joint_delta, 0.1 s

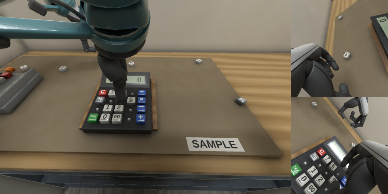R joints 147 2 -84 105 94 -83 85, 425 104 960, -7 -2 -100, 92 39 -7, 21, tips 16 22 107, 17 73 108, 7 44 74. L joints 138 53 -100 85 119 -69 -24, 623 249 941, -1 1 -100, -57 82 1, 20, tips 16 -22 106, 17 -72 108, 6 -43 74. Torso joints 85. Base. Head 11 47. Camera 257 16 1132, 67 13 -73, 19 -98 0

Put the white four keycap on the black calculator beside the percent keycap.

R462640525596503531360499t500500500i500499500m500500500 L519436455533419588708499t500500500i500499500m500500500 T499 B500500500
